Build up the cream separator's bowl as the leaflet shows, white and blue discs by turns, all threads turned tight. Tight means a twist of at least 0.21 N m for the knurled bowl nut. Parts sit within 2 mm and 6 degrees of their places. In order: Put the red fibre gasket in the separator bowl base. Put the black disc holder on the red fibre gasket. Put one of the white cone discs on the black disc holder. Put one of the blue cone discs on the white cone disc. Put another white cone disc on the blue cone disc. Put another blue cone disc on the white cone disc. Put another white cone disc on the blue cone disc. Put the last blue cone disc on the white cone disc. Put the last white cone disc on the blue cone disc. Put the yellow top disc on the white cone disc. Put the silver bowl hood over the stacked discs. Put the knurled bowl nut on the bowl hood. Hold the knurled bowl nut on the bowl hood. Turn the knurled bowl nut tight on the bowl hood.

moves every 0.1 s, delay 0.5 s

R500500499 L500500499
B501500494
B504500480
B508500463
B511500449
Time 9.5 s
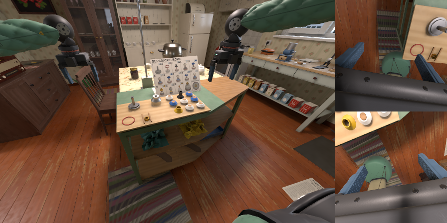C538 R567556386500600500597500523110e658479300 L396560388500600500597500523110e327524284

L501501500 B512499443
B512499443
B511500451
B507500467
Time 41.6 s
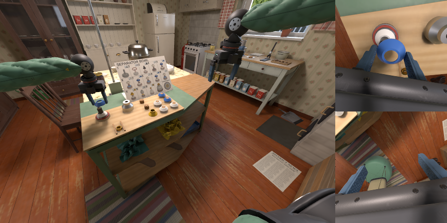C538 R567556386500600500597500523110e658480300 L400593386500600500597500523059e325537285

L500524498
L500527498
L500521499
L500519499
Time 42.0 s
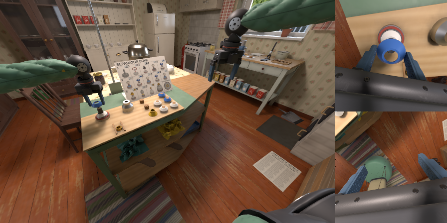C538 R567556386500600500597500523110e658479300 L399594386500600500597500523059e324537285

L500516499
L500516499
L500514499e502503504
L500509499
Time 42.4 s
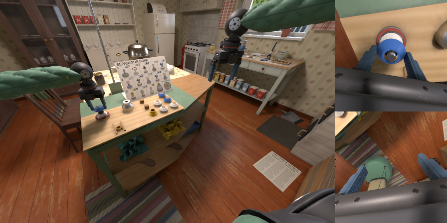C538 R567556386500600500597500523110e658479300 L399604386500600500597500523059e324542285

hold
hold
hold
L500501499500500500513
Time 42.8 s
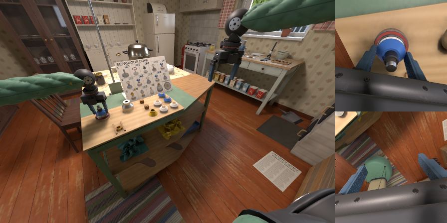C538 R567556386500600500597500523110e658479300 L399611386500600500597500523059e324544286

hold
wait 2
L499493499
L499479499
L501466500
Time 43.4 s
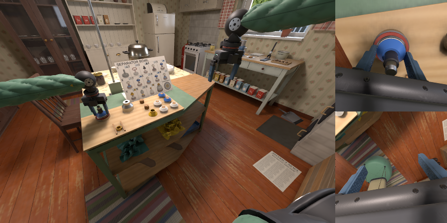C538 R567556386500600500597500523110e658480300 L399611386500600500597500523065e324544286

L504456501
L515461505e510480512
L531478513
L544492519
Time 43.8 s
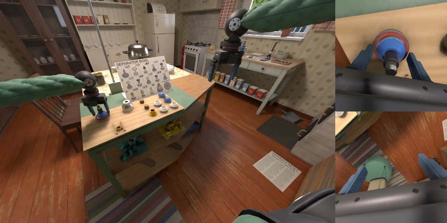C538 R567556386500600500597500523110e658480300 L399609386500600500597500523072e324543285

L548501521
L550502521e531497541
L549502520e532496539
L547502519e533497537
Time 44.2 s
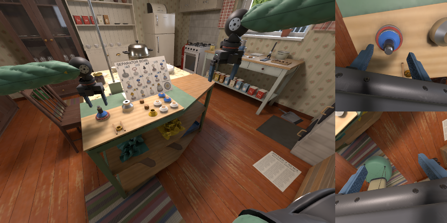C538 R567556386500600500597500523110e658479300 L404593388500600500597500523072e328536290

L548503520e535499537
L548503520e536500535
L547502520
L548502520501500500500
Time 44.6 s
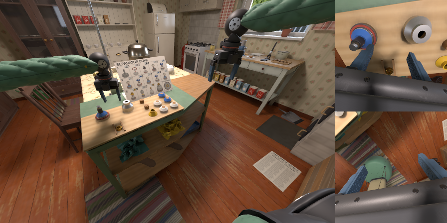C538 R567556386500600500597500523110e658479300 L424593397500600499597500523072e340534306

L548502520
L547503520
L547504520e543501528
L547508520e545502527
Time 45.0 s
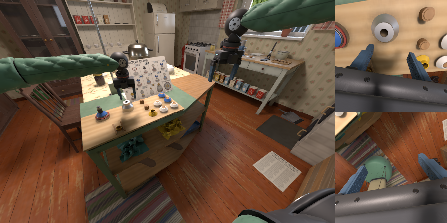C538 R567556386500600500597500523110e658480300 L445594406500600499597500523072e355534321

L544516518
L533523514
L517525507
L506520502
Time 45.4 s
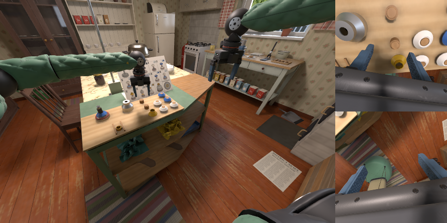C538 R567556386500600500597500523110e657479300 L465594415500600500597500523072e372534334

L501510500
L500502499
hold
hold
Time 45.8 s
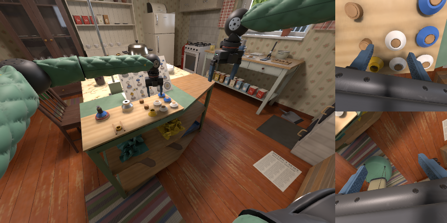C538 R567556385500600500597500523110e657479300 L482602422499600500597501523072e385538342

L498510499
L498520499
L499524499
L500521499
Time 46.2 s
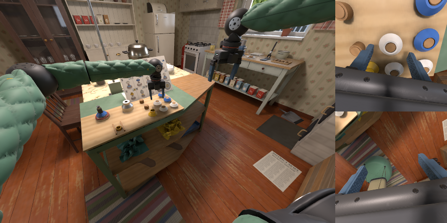C538 R567556385500600500597500523110e657479300 L483606422500600500597500523072e386540342

L500512499
L499505498
hold
L499500499
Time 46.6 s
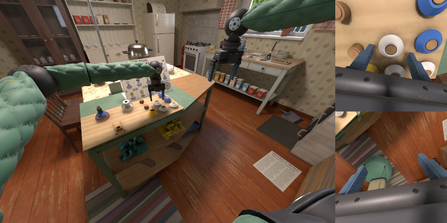C538 R567556385500600500597500523110e657479300 L482611422500600500597500523072e386543343

L499500500500500500483
L500500499
hold
hold
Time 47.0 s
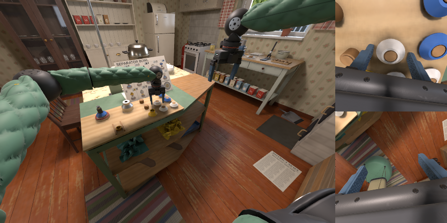C538 R567556385500600500597500523110e657479300 L482616422500600500597500523072e386545343

L499498499
L499485499500500500494
L498470499
L493457496e496477495
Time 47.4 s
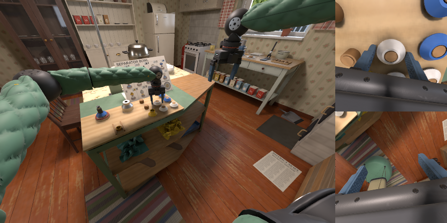C538 R567556385500600500597500523110e657479300 L483616422500600500597500523059e386545343

L485454492
L470462486
L459475481
L451487479
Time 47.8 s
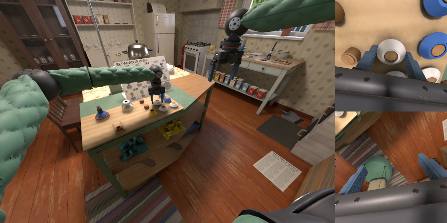C538 R567556385500600500597500523110e657479300 L483611422500600500597500523059e386542342

L450496477e459499474
L449500477e460499472
L448500477
L449501476
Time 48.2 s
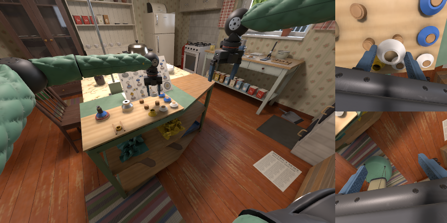C538 R567556385500600500597500523110e657479300 L473595418500600500597500523059e375533335

L448500476
L448500477e464504466
L448501477e466503465
L449501476e468503464
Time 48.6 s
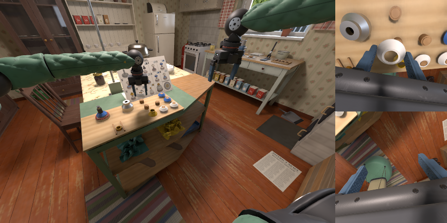C538 R567556386500600500597500523110e658480300 L453592409500600500597500523059e357533323

L449500476e469504462
L449500477e472505463
L451501478e474505463
L460504482
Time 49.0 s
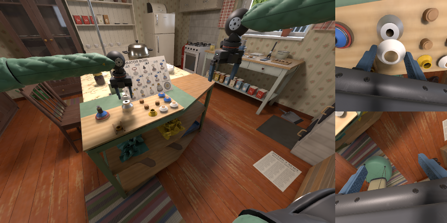C538 R567556386500600500597500523110e658479300 L431592400500600500597500523059e341534307

L471507487500500500500
L485506493
hold
L500500499
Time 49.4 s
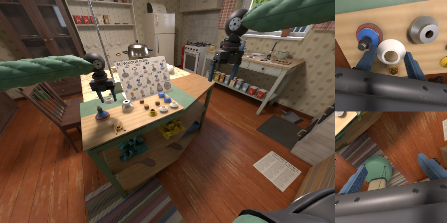C538 R567556386500600500597500523110e658480300 L409592390500600500597500523059e328536291

hold
L500502499
L500512499
L500522499
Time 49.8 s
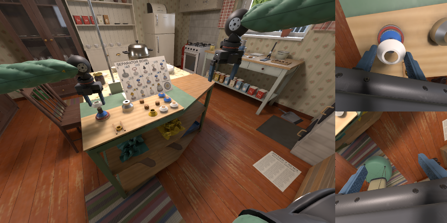C538 R567556386500600500597500523110e658480300 L399594386500600500597500523059e324538285

L500524499
L500522500
L500519500e501505503
L500516499
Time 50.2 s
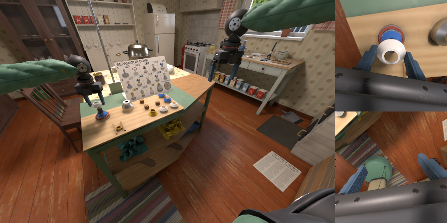C538 R567556386500600500597500523110e658479300 L399595386500600500597500523059e324539285

L500514499
L500513499
L500509499
hold
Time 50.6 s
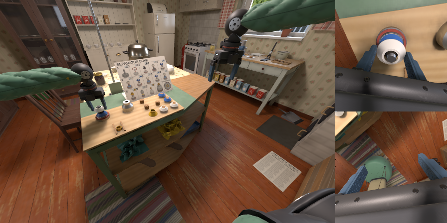C538 R567556386500600500597500523110e658480300 L399605386500600500597500523059e324542285

hold
hold
L499500499500500500513
hold
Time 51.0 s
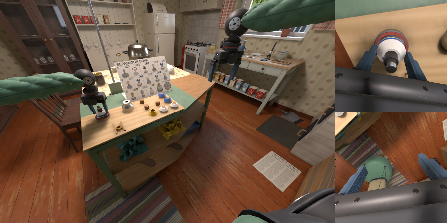C538 R567556386500600500597500523110e658479300 L399610386500600500597500523059e324544286

hold
hold
hold
hold
L500493499
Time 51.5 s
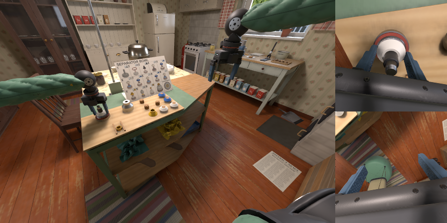C538 R567556386500600500597500523110e658479300 L399610386500600500597500523063e324544286

L500478499
L503464501
L508456504e507482508
L519463512e514481519
L533480524e523488534
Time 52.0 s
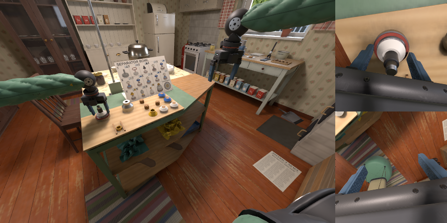C538 R567556386500600500597500523110e658479300 L399609386500600500597500523072e324544285

L542497531e530493543
L545501533
L546501533
L546502532
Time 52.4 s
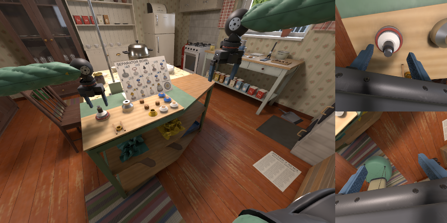C538 R567556386500600500597500523110e658480301 L403593389500600500597500523072e327537289

L545502531
L545502532e541498539
L544503532
L545502533
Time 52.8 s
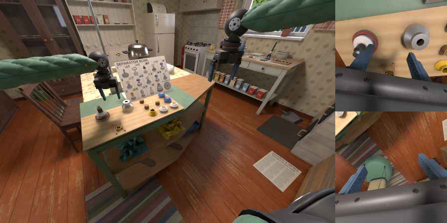C538 R567556386500600500597500523110e658479300 L422592403500600499597500523072e340535307

L545502532
L545502532
L543502532
L544502532e552502528
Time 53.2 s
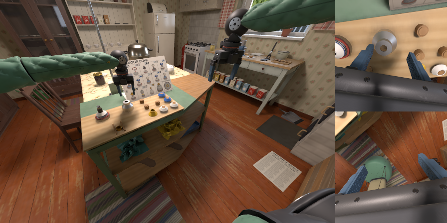C538 R567556386500600500597500523110e658479300 L441593417500600499597500523072e357534323

L545502532
L545503532
L544508532
L542515531
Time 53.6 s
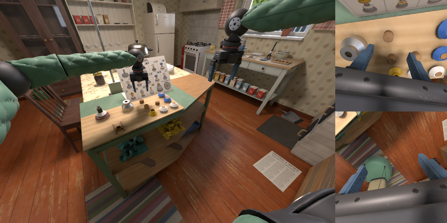C538 R567556385500600500597500523110e657479300 L460594431500600499597500523072e376536337

L532521524
L518526514
L506522505
L500511500
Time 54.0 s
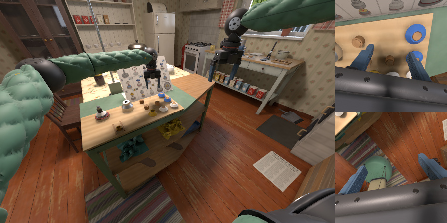C538 R567556385500600500597500523110e657479300 L479596445500600499597500523072e400538347

L499503499
hold
hold
L499510499
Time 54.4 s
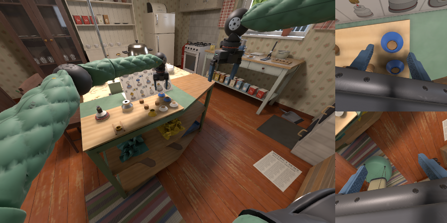C538 R567556385500600500597500523110e657479299 L489605452500600499597500523072e413544351

L499520499
L499524499
L500520499
L500512499
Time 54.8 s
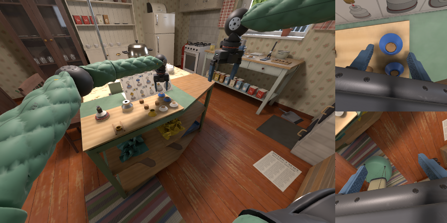C538 R567556385500600500597500523110e657479300 L489606452500600500597500523072e413544351

hold
hold
hold
hold
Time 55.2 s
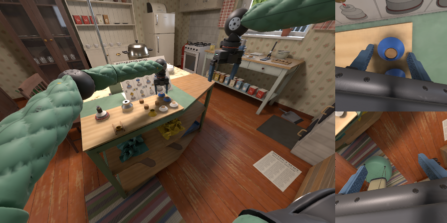C538 R567556385500600500597500523110e657479300 L489614452500600500597500523072e413549352

L499500499500500500483
hold
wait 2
L500497498
L500485498500500500494
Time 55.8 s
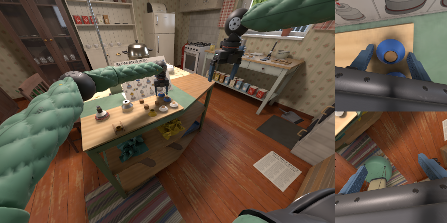C538 R567556385500600500597500523110e657479300 L489616452500600500597500523072e413550352

L498471498
L494459495
L487454490
L475461482e473477490
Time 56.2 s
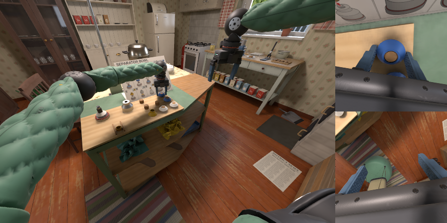C538 R567556385500600500597500523110e657479300 L489615452500600500597500523059e413549352

L465473474e459481485
L458486469
L456495467
L456500467
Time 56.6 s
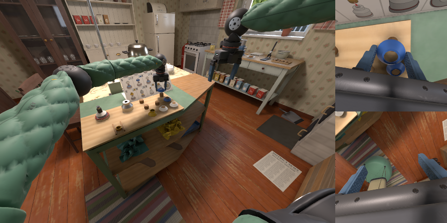C538 R567556385500600500597500523110e657479300 L486600450500600500597500523059e409541350

L456501467
L454501466
L455501466
L454501465e456498470
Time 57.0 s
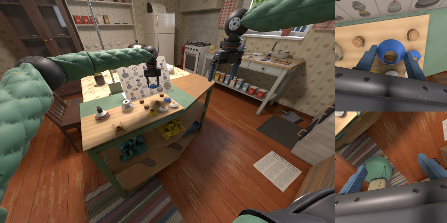C538 R567556385500600500597500523110e657479300 L470592439500600501597500523059e388535342

L456501466
L456501467
L455502467
L455501467
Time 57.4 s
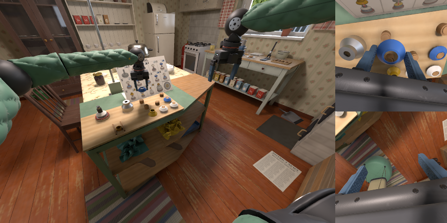C538 R567556385500600500597500523110e657479300 L452592425500600501597500523059e367535331

L454501466e464502463
L456501466e467501463
L456500467e468502461
L456500467e470505461
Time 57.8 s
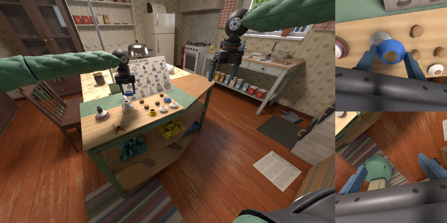C538 R567556386500600500597500523110e658480300 L434592411500600500597500523059e350534317

L457502468e472506461
L466504475
L476506482500500500500
L488506490
